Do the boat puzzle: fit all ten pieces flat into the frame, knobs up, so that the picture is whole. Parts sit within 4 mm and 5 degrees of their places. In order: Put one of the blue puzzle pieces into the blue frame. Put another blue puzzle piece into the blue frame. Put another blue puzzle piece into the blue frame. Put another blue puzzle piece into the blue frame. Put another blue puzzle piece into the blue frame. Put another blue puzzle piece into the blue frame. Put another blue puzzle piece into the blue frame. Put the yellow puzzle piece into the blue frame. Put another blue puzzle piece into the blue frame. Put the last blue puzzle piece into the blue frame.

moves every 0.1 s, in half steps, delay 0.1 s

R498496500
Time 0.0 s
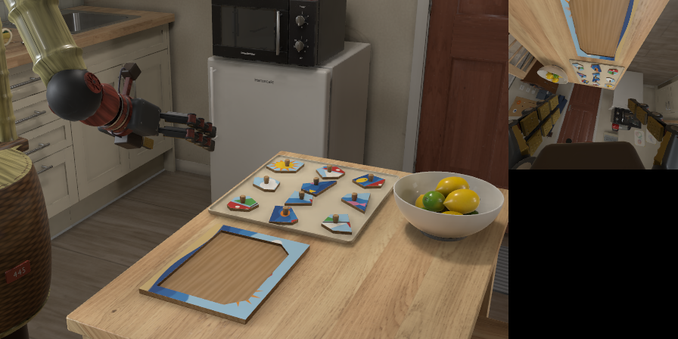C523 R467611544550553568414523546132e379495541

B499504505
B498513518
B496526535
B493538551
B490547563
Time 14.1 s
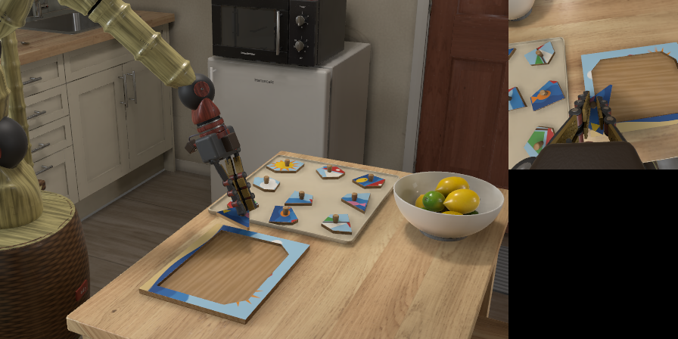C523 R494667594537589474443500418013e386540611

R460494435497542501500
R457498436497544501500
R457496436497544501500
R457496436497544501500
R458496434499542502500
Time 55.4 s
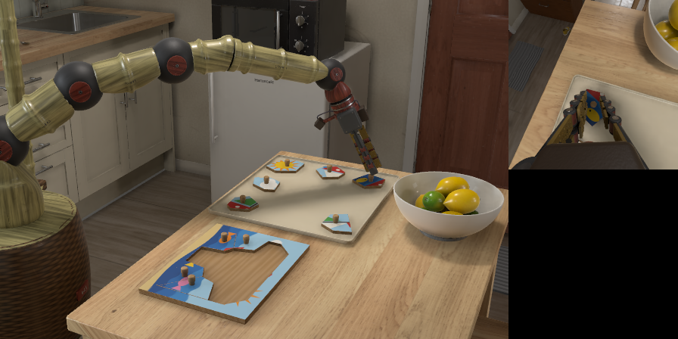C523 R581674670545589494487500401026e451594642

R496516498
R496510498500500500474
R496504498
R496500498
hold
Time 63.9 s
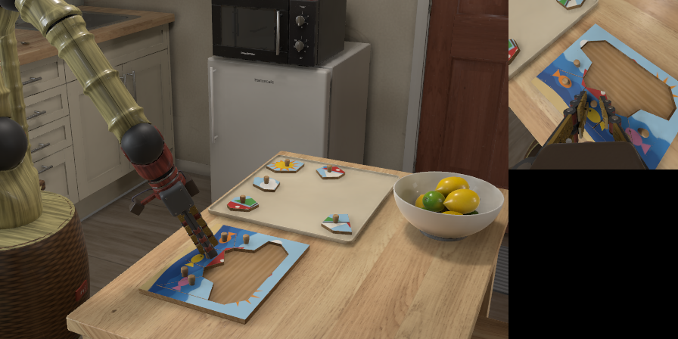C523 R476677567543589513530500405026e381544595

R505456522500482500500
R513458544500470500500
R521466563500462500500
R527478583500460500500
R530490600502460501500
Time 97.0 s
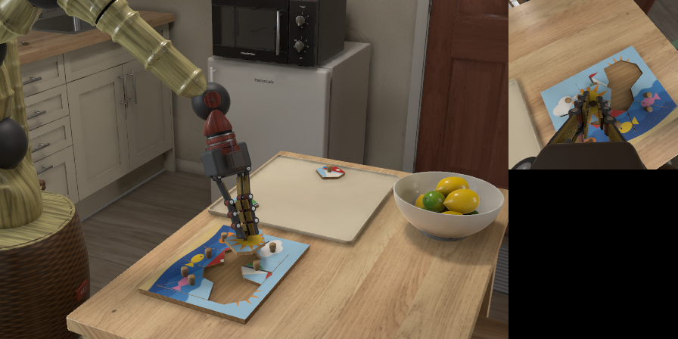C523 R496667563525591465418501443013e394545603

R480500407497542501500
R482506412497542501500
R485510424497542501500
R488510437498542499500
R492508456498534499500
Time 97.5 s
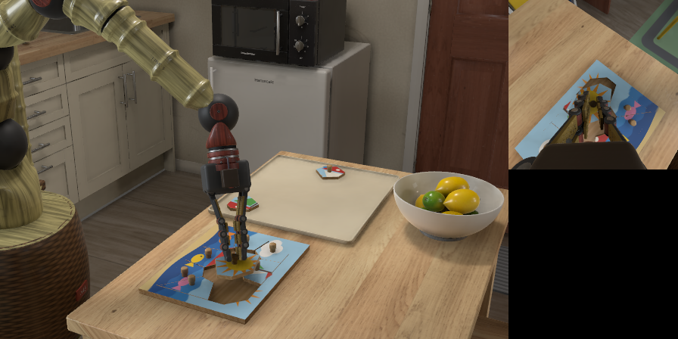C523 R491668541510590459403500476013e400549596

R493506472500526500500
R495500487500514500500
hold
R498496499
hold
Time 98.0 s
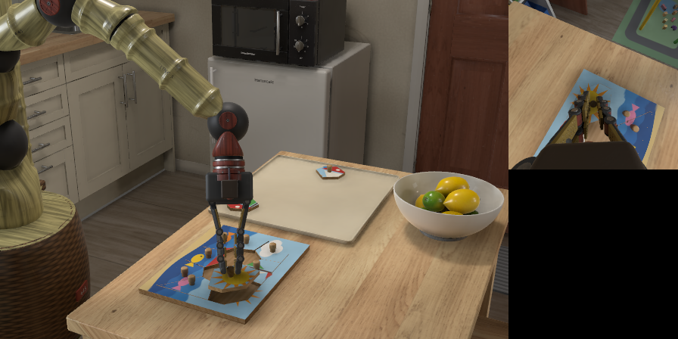C523 R490670534502590457400500495013e404552593

hold
hold
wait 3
R499498502
hold
hold
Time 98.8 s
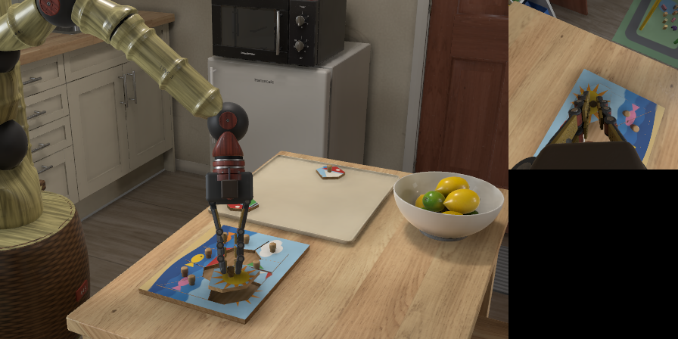C523 R490670535502590457400500495013e404552593

hold
R498506499
R498514499
R497522501498500499500
R497522501
R497520501
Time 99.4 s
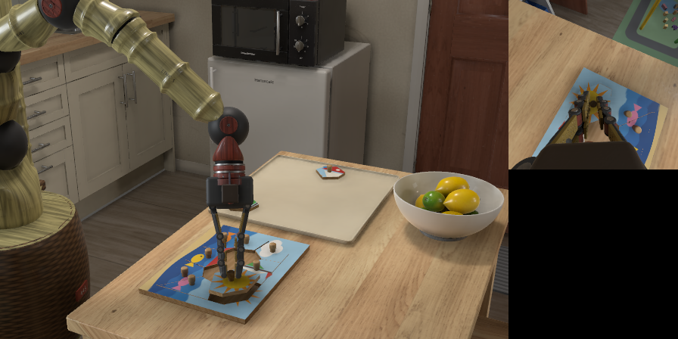C523 R490673535502590457400500495013e405553593

R498514499
R498510499
R498508499
R499504497
R499502497
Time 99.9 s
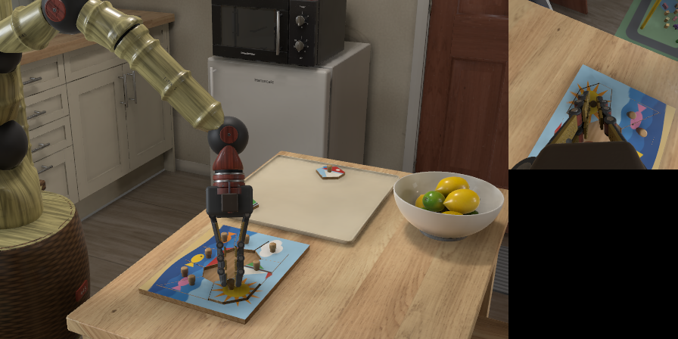C523 R490678535503590457400501495013e407555593

R499500497
R499500497
hold
hold
R499500497
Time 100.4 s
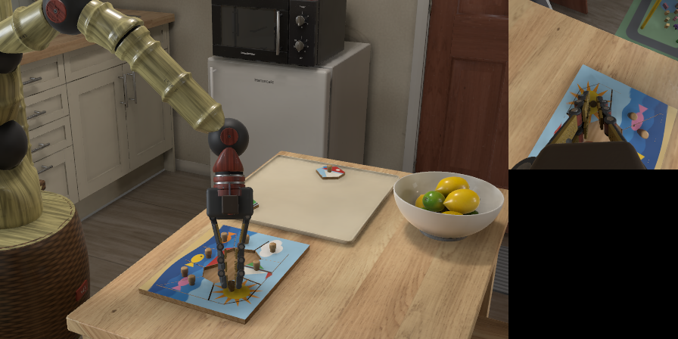C523 R490678534503590457400501495013e407555592

R500500496
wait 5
R499500497501500498513
hold
hold
hold
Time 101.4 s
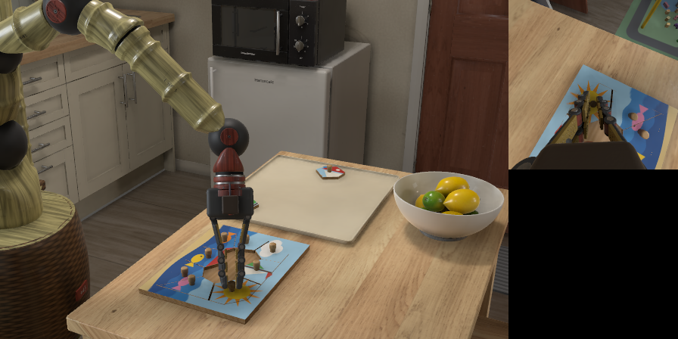C523 R491678534503590457400501495013e408555592

hold
hold
hold
R498498499
hold
hold
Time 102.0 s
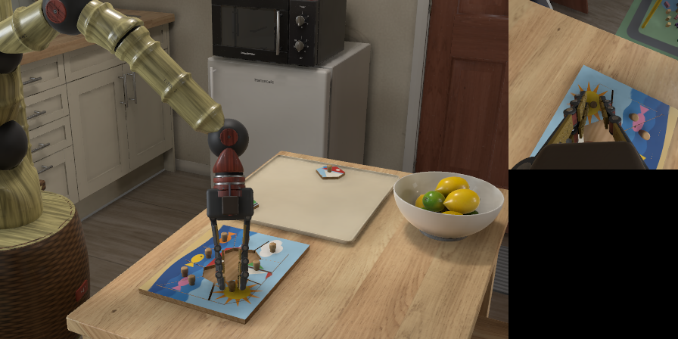C523 R491678534503590457400501495026e407555592

R498486499
R497472501
R502458510500496500500
R508454521500492500500
R516456541499488502500
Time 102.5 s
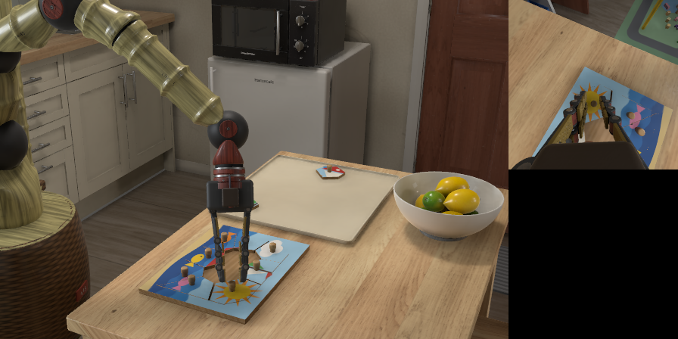C523 R491673535504590457400501493026e406553593

R523464559499486502500
R532478582500486500500
R536490597500486500500
R540498607500486500500
R543498611500484500500
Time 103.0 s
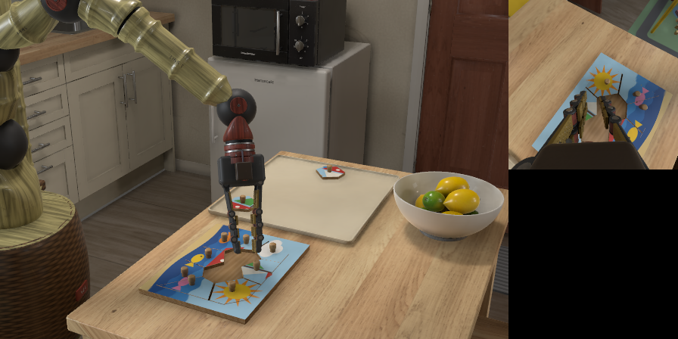C523 R499667553508590457402500482026e404551600

R545498612501484498500
R544496613501484498500
R542496613502486501500
R543496611502486501500
R543498611501484498500
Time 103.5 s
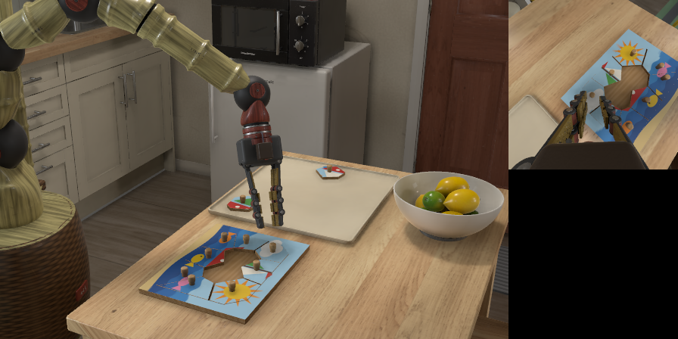C523 R511667582514590458405500469026e409552610

R543500611501484498500
R542496613501484498500
R545496612502486501500
R545496612502484501500
R543498611503484499500
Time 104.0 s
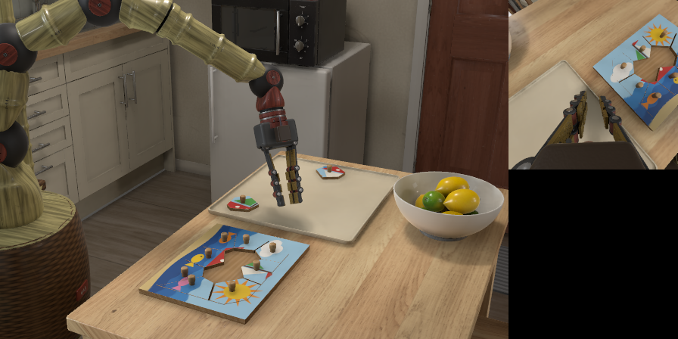C523 R523667611519590460410500457026e416557621

R543496611501484498500
R543496611501484498500
R545496612501484498500
R543498611501484498500
R543496611501486498500
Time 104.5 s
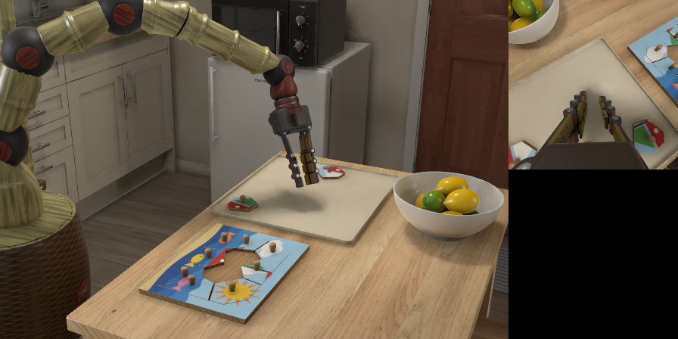C523 R534668639524590463416500445026e424564633

R543496611501486498500
R543496611501484498500
R543498611500484500500
R542502608503484499500
R540506603503484499500
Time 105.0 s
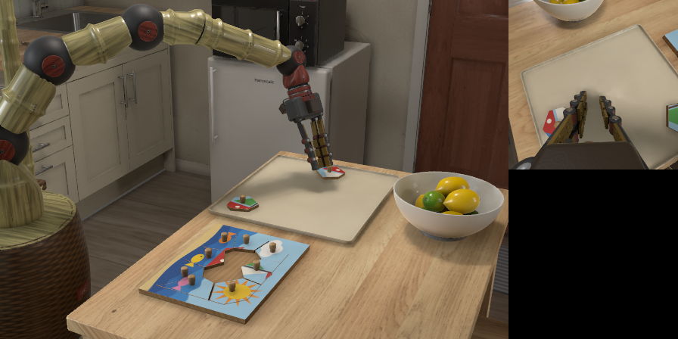C523 R546668667528590466424499435026e433575647

R532508588501484498500
R526508572501484498500
R517508548501486498500
R511504529501490498500
R505500513
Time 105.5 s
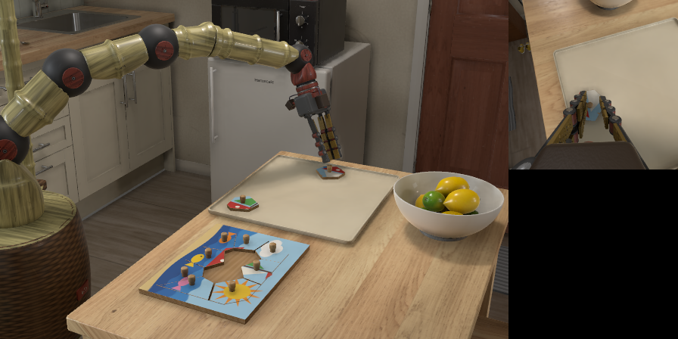C523 R554671686532590470433499426026e440589657

R500498504
R498496499
hold
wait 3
R495494496
hold
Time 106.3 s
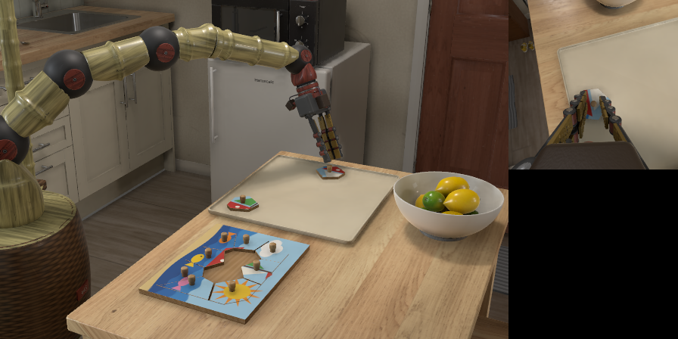C523 R555671688533590470434500425026e440590658

hold
hold
hold
R497506496
R497516496
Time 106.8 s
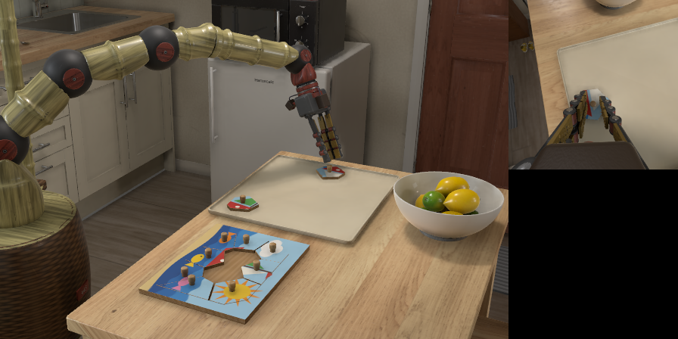C523 R554671687533590470434500425026e440590658

R497524496
R496522498
R496516498501500498500
R496510498501500498474
R496504498
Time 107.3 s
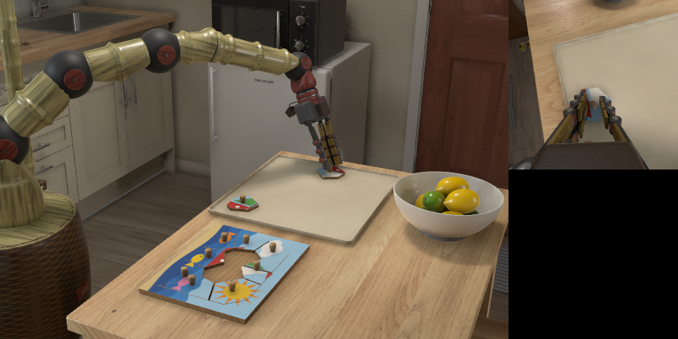C523 R554677687533590470433500425026e440592658

R496500498
hold
hold
hold
hold
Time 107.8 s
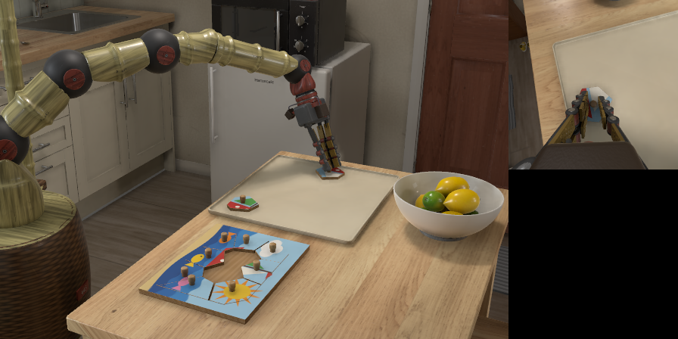C523 R554678687534589470433500425017e440592658

hold
R499484497
R497470496500498500500
R493454488500492500500
R484450477500484500500
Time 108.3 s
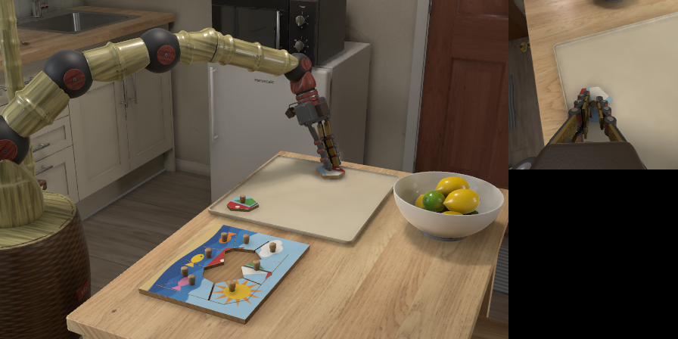C523 R554676687534589470434500425013e440591658

R476454458500476500500
R468462441502472501500
R459476419502468501500
R452486405500468500500
R446496395499468502500
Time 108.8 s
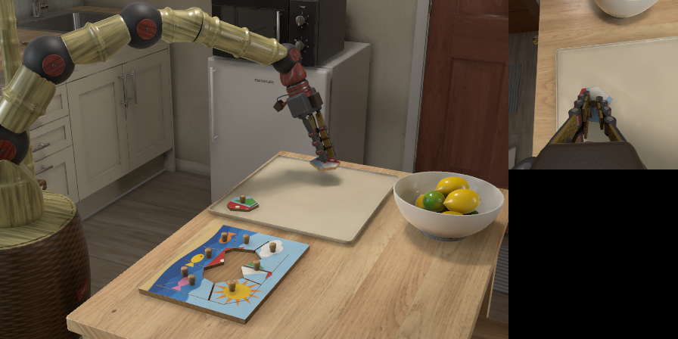C523 R549667676540589478451501413013e430572647

R445496392499468502500
R445498390499468502500
R444496390499468502500
R444496390499468502500
R444496390501468503500
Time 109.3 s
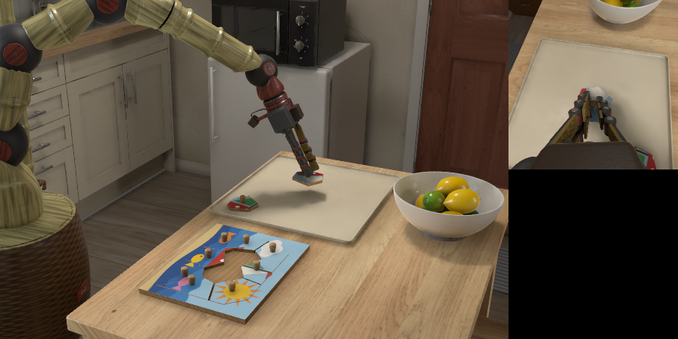C523 R535667649544589490478500403013e415556629

R444496390499466502500
R445496390499466502500
R445496390499466502500
R445496390499468502500
R445498390500466500500
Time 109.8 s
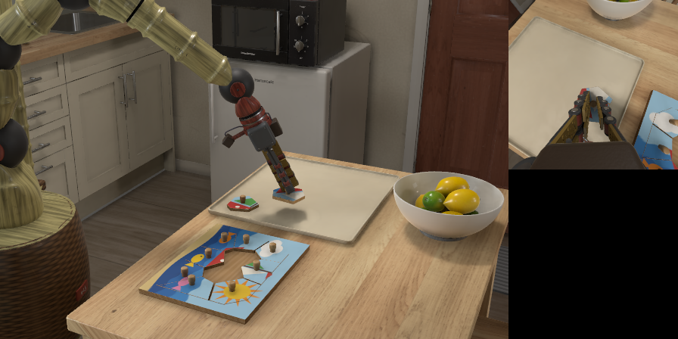C523 R521666622545589503507501400013e402546614

R445496390500466500500
R445498390500466500500
R447496391497466501500
R445498390497466501500
R445496390497466501500
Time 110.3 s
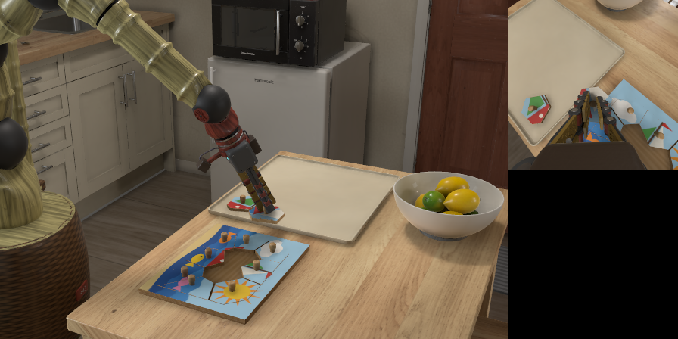C523 R507666594542589516535501406013e394545602

R445498390500466500500
R447498391500466500500
R446504393497466501500
R451506397497468501500
R455510413497468501500
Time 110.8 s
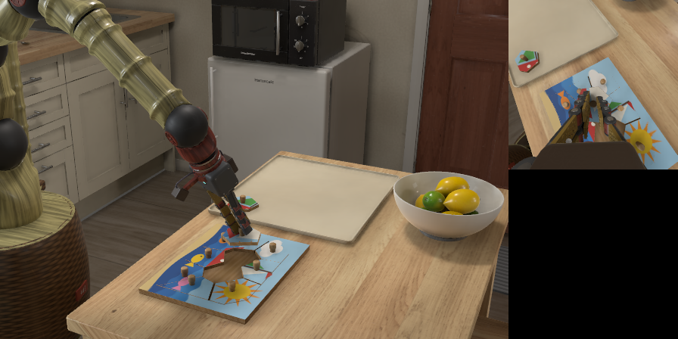C523 R494667567536589528560500420013e391548590

R463512428499468502500
R474512452499472502500
R485508471499478502500
R493502488497488501500
R495498496
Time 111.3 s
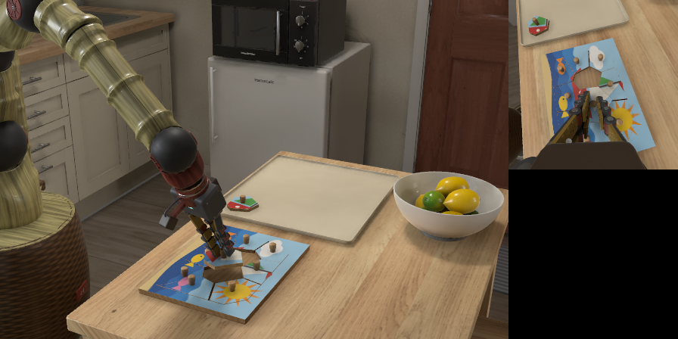C523 R485670551528589536578501437013e395552580

hold
hold
hold
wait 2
R501498503
R500498504
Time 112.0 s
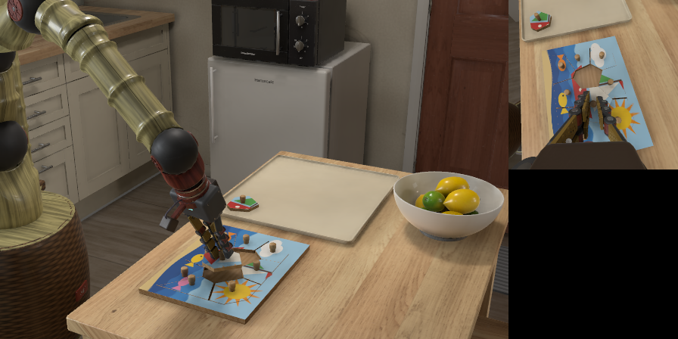C523 R485670550527590535579500439013e395552579

R500498504
hold
hold
hold
R497506501500498500500
R497514501
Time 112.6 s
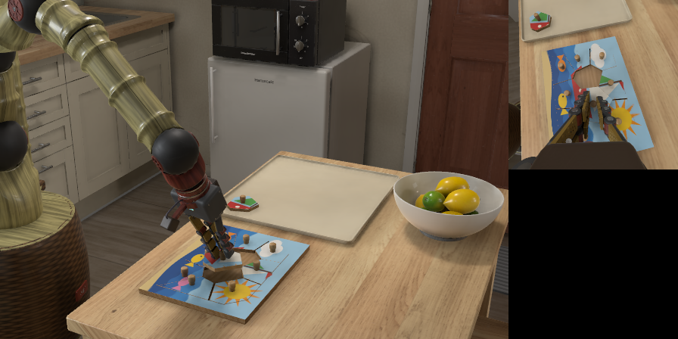C523 R485670550527590535579500439013e395553579

R498522499499498497500
R500522500
R497520501
R496516503
R497510501
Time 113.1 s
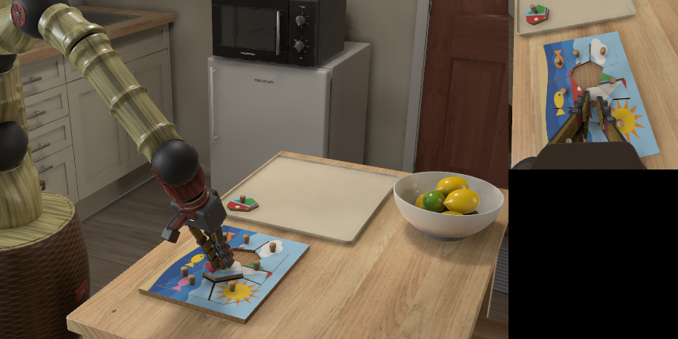C523 R485676550527589535580499440013e397555578

R499508502
R499504502
R499504502
hold
hold
R497498501500500500513
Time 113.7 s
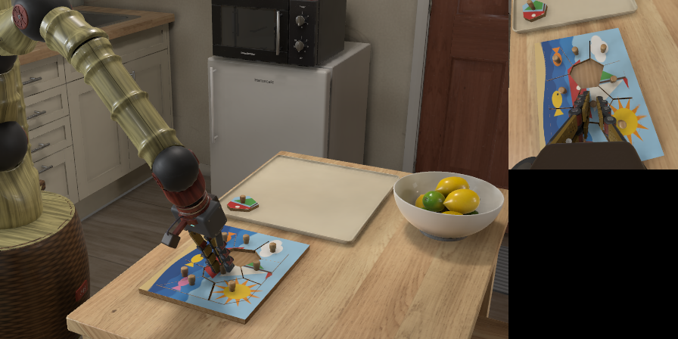C523 R485678550527589535580499440013e398556577

hold
hold
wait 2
R499498502
hold
hold
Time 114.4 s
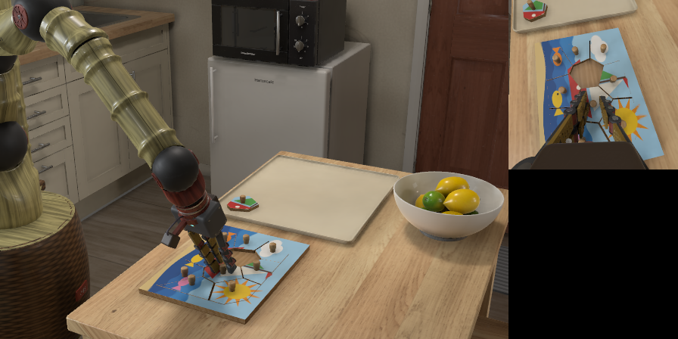C523 R485678550527589535580499440026e398556577

hold
hold
R499486502
R498474504
R499458511500502500500
R501454522500506500500
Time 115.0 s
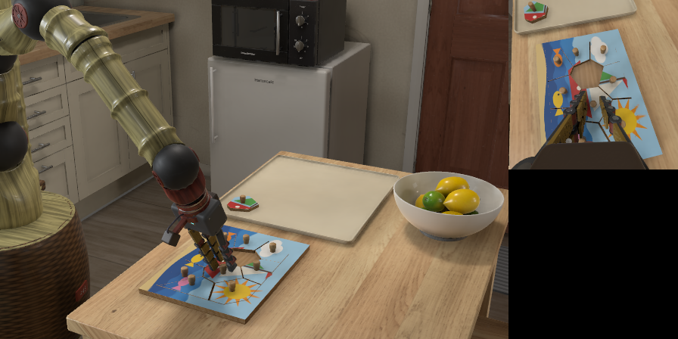C523 R485677550527589535580500440026e397555578

R502456543499508502500
R504466562499510502500
R507478583499512502500
R508490596500512500500
R509496608500512500500
